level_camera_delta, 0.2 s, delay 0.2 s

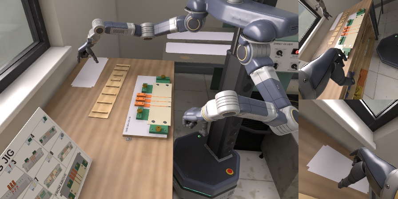R -370 648 1254, 9 100 3, -98 8 16, 72, tips 15 -12 123, 15 105 124, 7 44 74, -10 40 66, -21 39 59. L 186 640 659, 1 100 0, 64 0 -77, 25, tips 17 -19 107, 16 -75 108, 6 -44 74, -10 -40 66, -21 -39 59. Base. Camera 1578, 0 60 80, 100 -1 0

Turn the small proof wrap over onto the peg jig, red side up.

R490488580498531512500t501500501i500499499m500500500r500500500l500501499 L500500500500500500501t500500500i500499500m500500500r500500500l501500499 B500500500
